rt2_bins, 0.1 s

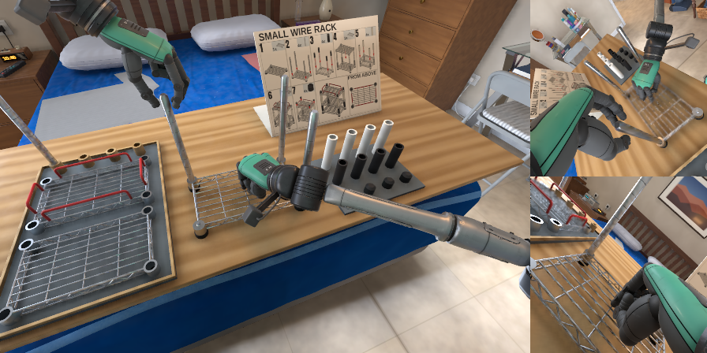R 523 99 233, 28 28 -92, 64 66 40, 0, tips 21 44 80, 17 50 125, 6 44 74, -10 40 66, -22 38 60. L 545 242 444, -1 1 -100, -24 97 1, 21, tips 15 -29 124, 24 -67 126, 6 -63 125, -10 -41 59, -22 -40 52. Base. Head 6 39. Camera 141 8 684, 68 8 -73, 10 -100 -1

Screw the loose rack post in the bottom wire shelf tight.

0 128 128 128 128 128 128 255 128 128 128 128 129 128 128 128 128 128 128 128 128 128 128 128 127 128 128 128 167 195 128 128 128 128 128 128 128 128 128 128 128 128 129 129 131 128 128 128 128 128
